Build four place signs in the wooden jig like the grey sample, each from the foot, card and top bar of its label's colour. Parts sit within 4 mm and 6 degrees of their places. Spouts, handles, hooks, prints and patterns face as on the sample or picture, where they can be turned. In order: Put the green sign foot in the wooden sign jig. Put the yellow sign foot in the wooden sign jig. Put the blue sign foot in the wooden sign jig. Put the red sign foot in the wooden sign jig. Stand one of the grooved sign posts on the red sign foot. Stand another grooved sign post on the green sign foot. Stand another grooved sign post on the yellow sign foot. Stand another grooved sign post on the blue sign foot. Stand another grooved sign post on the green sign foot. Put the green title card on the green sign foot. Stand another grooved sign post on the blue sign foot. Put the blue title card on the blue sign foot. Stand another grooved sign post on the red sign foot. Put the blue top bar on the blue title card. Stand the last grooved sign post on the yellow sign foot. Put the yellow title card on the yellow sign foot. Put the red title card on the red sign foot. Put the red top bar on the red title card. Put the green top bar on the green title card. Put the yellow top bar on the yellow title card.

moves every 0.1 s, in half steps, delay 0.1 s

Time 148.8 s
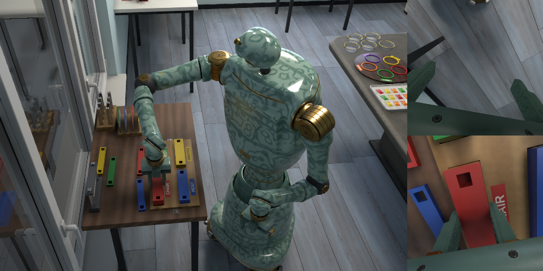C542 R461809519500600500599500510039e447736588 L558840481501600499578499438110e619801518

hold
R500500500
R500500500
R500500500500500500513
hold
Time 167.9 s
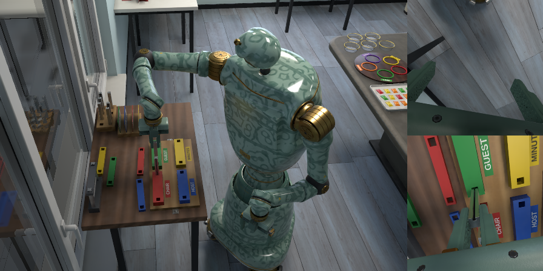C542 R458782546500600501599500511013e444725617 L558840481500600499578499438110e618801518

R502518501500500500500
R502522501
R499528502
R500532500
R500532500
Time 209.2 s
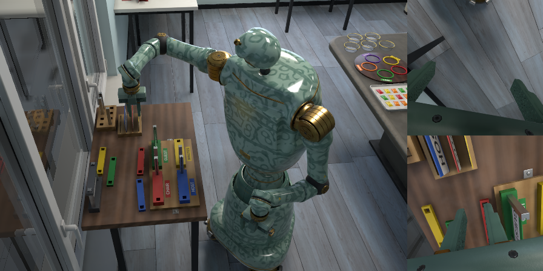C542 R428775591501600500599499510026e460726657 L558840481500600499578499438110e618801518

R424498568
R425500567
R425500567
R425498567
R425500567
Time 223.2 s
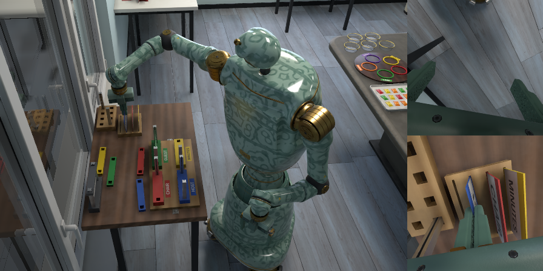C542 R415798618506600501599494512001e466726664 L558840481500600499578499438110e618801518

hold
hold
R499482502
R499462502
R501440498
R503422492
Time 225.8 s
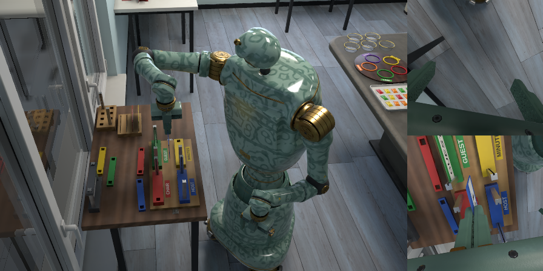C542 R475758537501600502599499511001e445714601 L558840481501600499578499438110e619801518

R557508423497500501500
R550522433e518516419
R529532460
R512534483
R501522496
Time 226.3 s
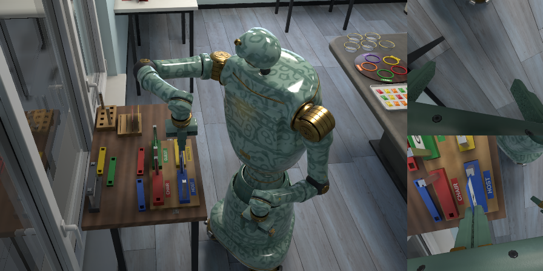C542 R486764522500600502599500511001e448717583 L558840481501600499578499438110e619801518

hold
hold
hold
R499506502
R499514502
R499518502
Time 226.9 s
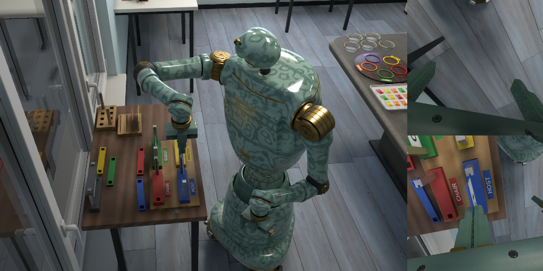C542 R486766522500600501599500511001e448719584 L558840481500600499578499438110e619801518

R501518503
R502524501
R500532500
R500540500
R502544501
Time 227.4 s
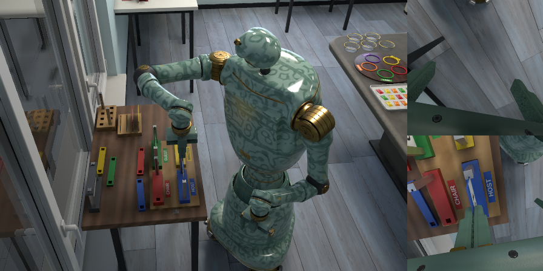C542 R486773522500600501599500511001e448725584 L558840481501600499578499438110e619801518

R501548503e501544504
R499548502
R500546500
R500542500
R502534501
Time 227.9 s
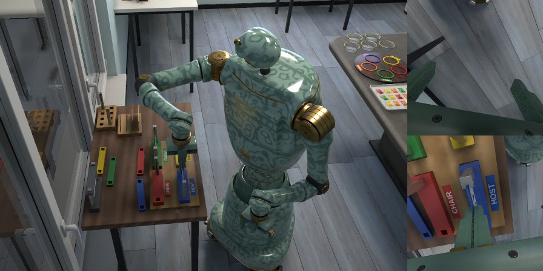C542 R486786523500600501599499511001e448736584 L558840481501600499578499438110e619801518

R501524503
R499512502
hold
hold
R500500500500500500513
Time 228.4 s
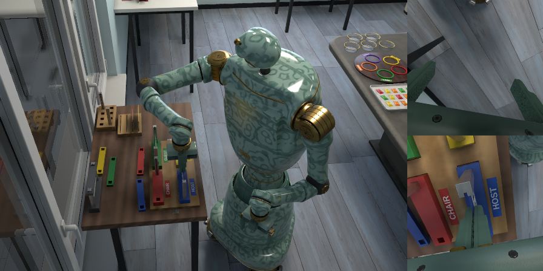C542 R486791523501600501599499511001e449738585 L558840481500600499578499438110e619801518

hold
hold
hold
hold
hold
R500482500
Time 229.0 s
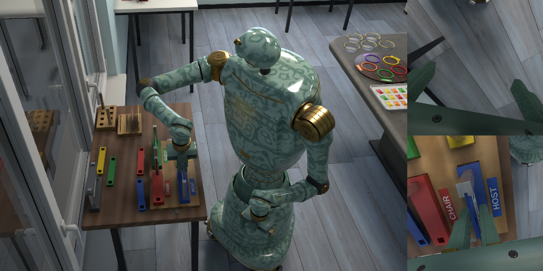C542 R486791523501600501599499511014e449738585 L558840481501600499578499438110e619801518

R499462502
R486442516
R469432533
R449444552e480470567
R433466567500500500500
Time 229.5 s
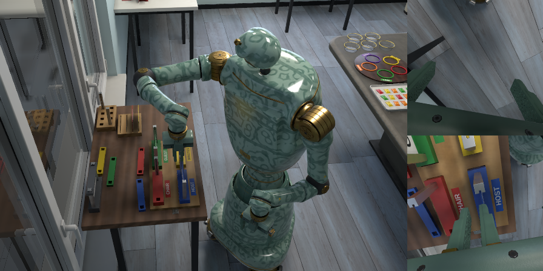C542 R479777529501600500599499511014e445729594 L558840481500600499578499438110e619801518

R426484575
R425494577500500500512
R424498577
R426500575502500501500
R423500579
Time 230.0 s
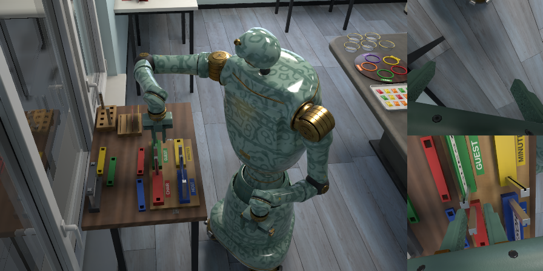C542 R458775550501600500599499511026e445728621 L558840481500600499578499438110e618801518

R423500579
R425500577
R426498575
R426498575
R424500577
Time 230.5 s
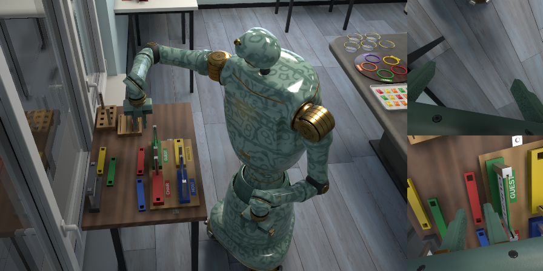C542 R437775572501600500599499511026e451728642 L558840481500600499578499438110e618801518

R426500575
R426498575
R426498575
R424498577
R424500577
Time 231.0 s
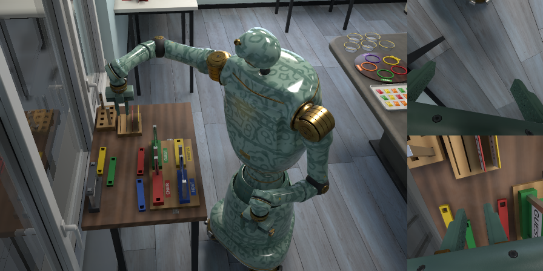C542 R416775593501600500599499511026e457727652 L558840481500600499578499438110e618801518

R427500574
R433504569
R437510562
R458520540
R482526515
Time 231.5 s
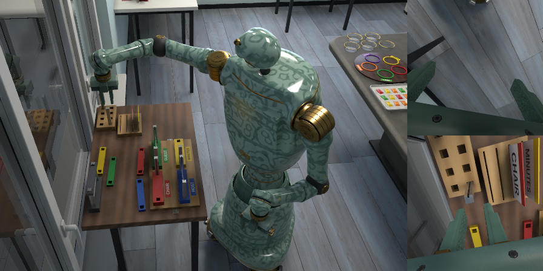C542 R398777610501600500599499511026e457728653 L558840481500600499578499438110e618801518

R497516503
R500504500
hold
hold
R501512498500502500500
R501526496
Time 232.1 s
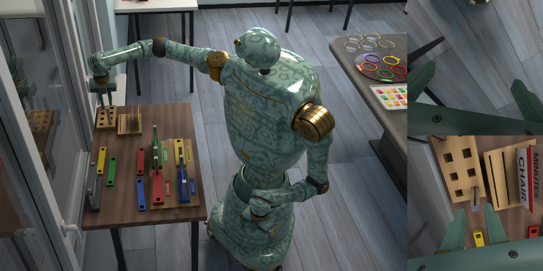C542 R398780611501600500599499511026e457729653 L558840481501600499578499438110e618801518

R501536498
R500538500
R500532500
R502524501
R503512499
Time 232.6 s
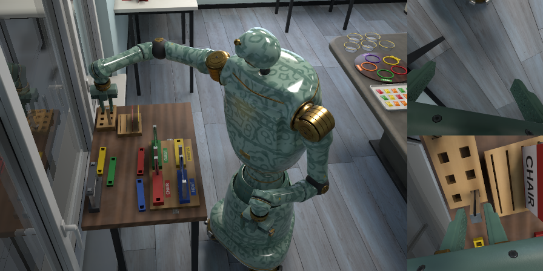C542 R398789610501600500599499510026e457731652 L558840481501600499578499438110e618801518

hold
hold
R500498500500500500474
hold
hold
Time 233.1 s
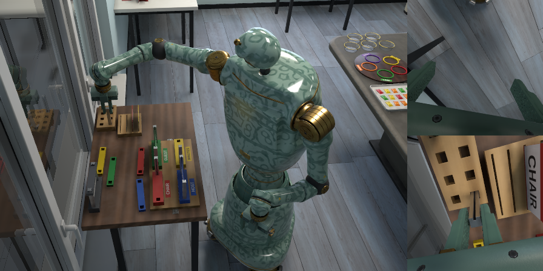C542 R398790610501600500599499510013e457731652 L558840481501600499578499438110e618801518

hold
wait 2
R502484501
R502464501
R503442499
R507428492
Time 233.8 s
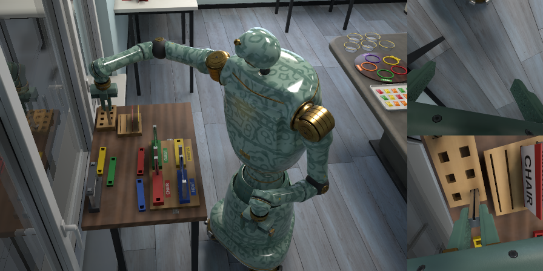C542 R398783610501600500599499510013e457729653 L558840481501600499578499438110e618801518

R520432469
R533446444
R544468424
R550490414
R551498410
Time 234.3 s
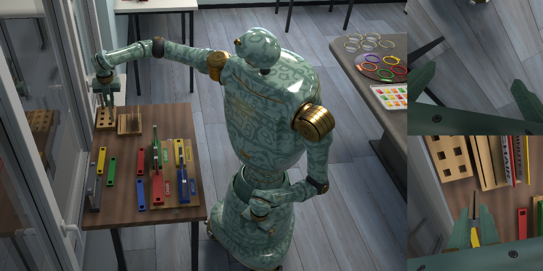C542 R407771594500600500599499510013e454728648 L558840481501600499578499438110e618801518

R551500410
R553500413
R553500413
R551498412
R551498412
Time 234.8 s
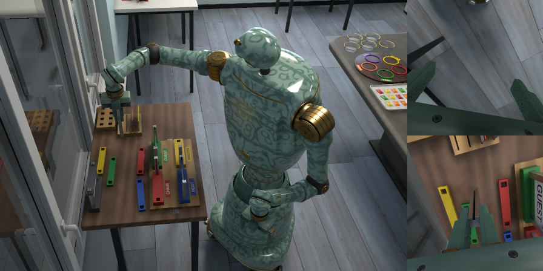C542 R422771569501600501599499510013e448729636 L558840481501600499578499438110e618801518

R553498413
R553498413
R550498414
R550498414
R553498413
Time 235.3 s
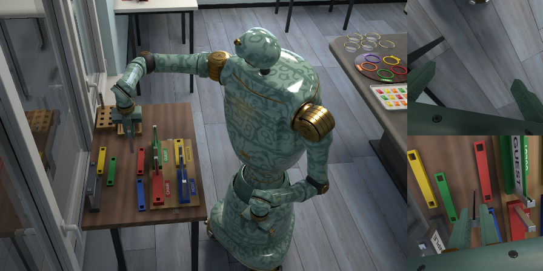C542 R436771545501600501599499510013e444729616 L558840481501600499578499438110e618801518

R553498413
R553498413
R550498414
R550498414
R550498414
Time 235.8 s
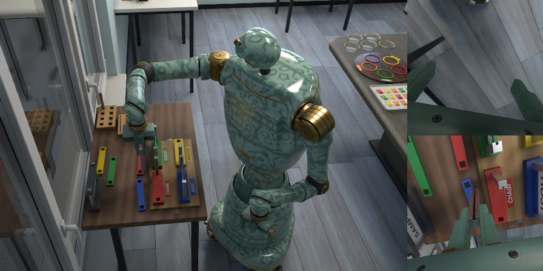C542 R450771521501600501599499510013e445727592 L558840481501600499578499438110e618801518

R553498413
R552502415
R543520426
R534538442
R518542468
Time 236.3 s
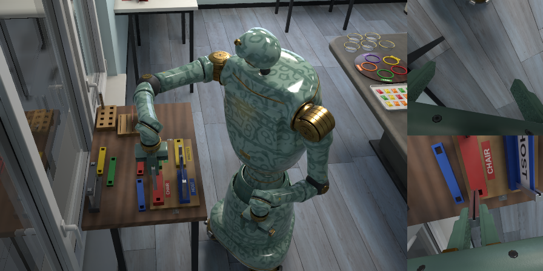C542 R463775499500600501599499510013e453728571 L558840481501600499578499438110e618801518

R506536489
R500522500
hold
hold
hold
R501506503502500501500
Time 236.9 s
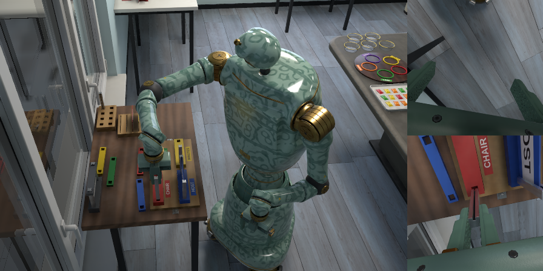C542 R463781498500600500599500510013e454731570 L558840481500600499578499438110e618801518

R501512504
R501516503
R499520502
R499522502
R499528502
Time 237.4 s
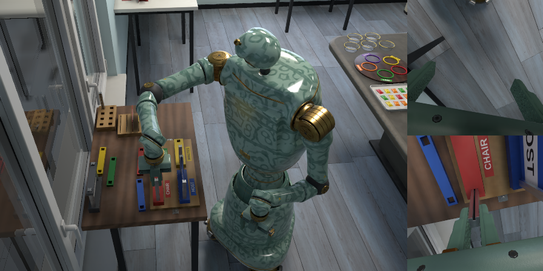C542 R463785498500600501599500510013e454734570 L558840481500600499578499438110e618801518

R499532502
R499532502
R499522502
R499516502
hold
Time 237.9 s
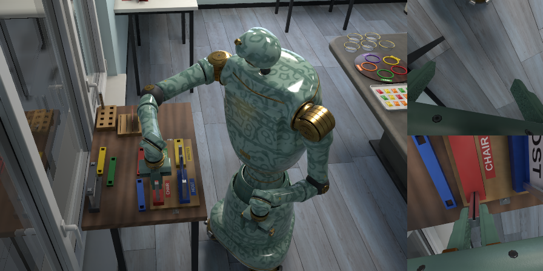C542 R463788498500600500599500510013e455736570 L558840481500600499578499438110e618801518

hold
R499510502
R499504502502500501515
R499502502
hold
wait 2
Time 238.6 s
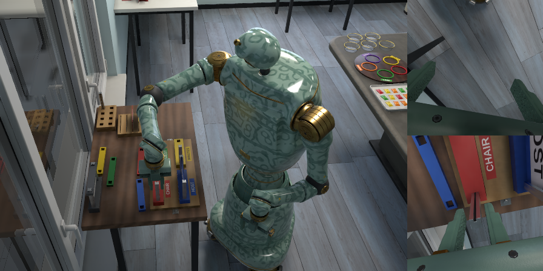C542 R463789498500600501599500510028e455736570 L558840481500600499578499438110e618801518

hold
R502486501
R502470501
R497452501
R487442506500498500500
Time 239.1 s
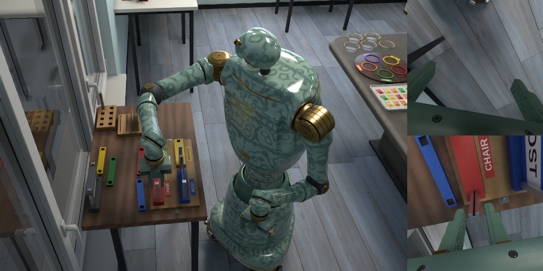C542 R463783498500600501599500510028e454732570 L558840481500600499578499438110e618801518

R462458523500496500500
R439484540500496500500e479504539
R431518543500496500500
R440548538500496500511
R459568526500496500500
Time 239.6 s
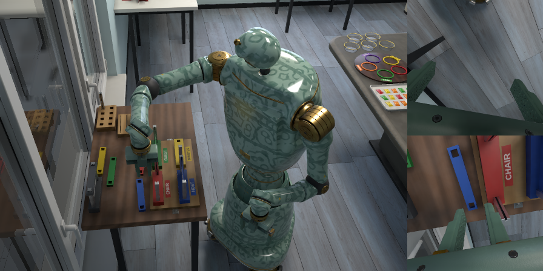C542 R448782507500600501599500514028e450734579 L558840481501600499578499438110e618801518

R475580516500494500500
R487582508
R495570502497498501500
R500554500
R502534501500498500500
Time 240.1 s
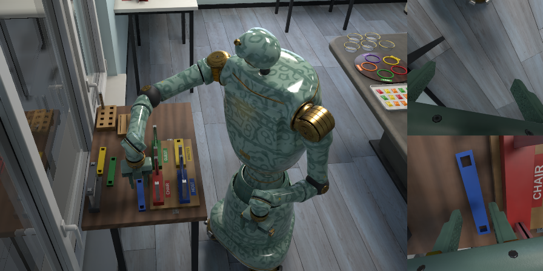C542 R445802509500600500598500517039e452746582 L558840481501600499578499438110e618801518

R502516501
hold
hold
R499510502
R500522500
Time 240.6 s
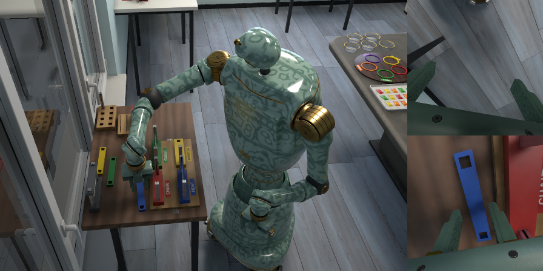C542 R445805510500600501598500518039e452748582 L558840481500600499578499438110e618801518

R502528501
R502530501
R500526500
R502520501
R502510501
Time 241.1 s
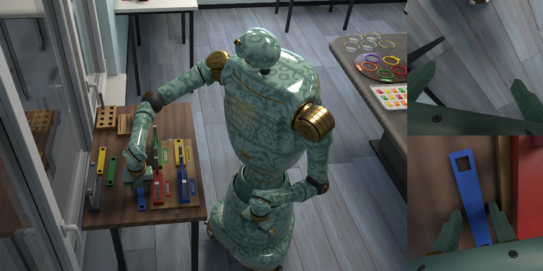C542 R445813509500600501598499518039e454752581 L558840481501600499578499438110e618801518

hold
hold
R500498500500500500461
hold
hold
